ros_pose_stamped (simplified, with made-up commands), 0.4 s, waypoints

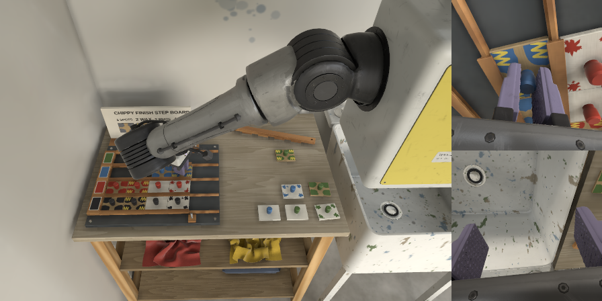R 221 -185 1028, -2 14 -99, -24 96 14, 94. L 317 528 859, 0 0 -100, -91 42 0, 16. Base. Camera -408 394 1743, 67 -2 -74, -2 -100 0
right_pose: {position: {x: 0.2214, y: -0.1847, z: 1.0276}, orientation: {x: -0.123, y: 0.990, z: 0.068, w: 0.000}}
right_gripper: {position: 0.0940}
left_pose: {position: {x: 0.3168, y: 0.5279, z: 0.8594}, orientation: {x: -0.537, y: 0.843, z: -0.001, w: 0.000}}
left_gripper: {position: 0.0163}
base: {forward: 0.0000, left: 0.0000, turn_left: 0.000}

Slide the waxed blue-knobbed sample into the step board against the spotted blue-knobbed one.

right_pose: {position: {x: 0.2215, y: -0.1850, z: 1.0278}, orientation: {x: -0.123, y: 0.990, z: 0.068, w: 0.001}}
left_pose: {position: {x: 0.3169, y: 0.5312, z: 0.8584}, orientation: {x: -0.537, y: 0.843, z: -0.001, w: 0.000}}
left_gripper: {position: 0.0283}
base: {forward: 0.0000, left: -0.0002, turn_left: 0.000}
